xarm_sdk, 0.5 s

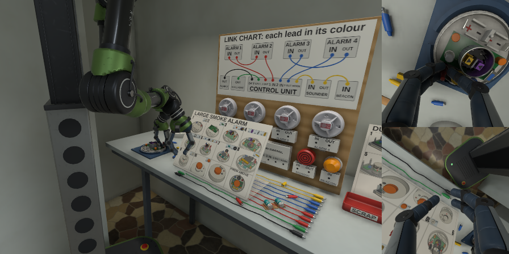R 267 -114 136, -4 -3 -100, -87 50 2, 21, tips 0 -20 145, 12 18 147, -12 18 146. L 318 253 36, 4 -5 -100, -64 77 -6, 5, tips 0 11 146, 12 -8 146, -12 -12 147. Base. Camera -72 -860 474, 44 85 -27, 89 -46 1
right.set_servo_cartesian([267.3, -114.5, 136.4, 178.9, -2.6, -119.8])
right.set_gripper_position(139)
right.move_thumb(0.0, -19.8, 145.3)
right.move_index(11.5, 18.1, 146.7)
right.move_middle(-11.5, 17.9, 146.5)
left.set_servo_cartesian([318.4, 252.6, 36.3, -176.4, 0.0, -140.4])
left.set_gripper_position(31)
left.move_thumb(0.0, 11.4, 145.8)
left.move_index(11.5, -8.4, 145.8)
left.move_middle(-11.5, -12.3, 146.9)
base.move(0.0, 0.0, 0.0)

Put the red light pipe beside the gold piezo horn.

right.set_servo_cartesian([267.3, -114.5, 136.5, 178.9, -2.6, -119.9])
right.set_gripper_position(140)
right.move_thumb(0.0, -19.6, 145.9)
right.move_index(11.5, 18.2, 146.7)
right.move_middle(-11.5, 18.2, 146.6)
left.set_servo_cartesian([318.0, 252.9, 35.3, -176.5, 0.0, -140.4])
left.set_gripper_position(100)
left.move_thumb(0.0, 16.6, 145.3)
left.move_index(11.5, -14.9, 146.6)
left.move_middle(-11.5, -15.2, 147.0)
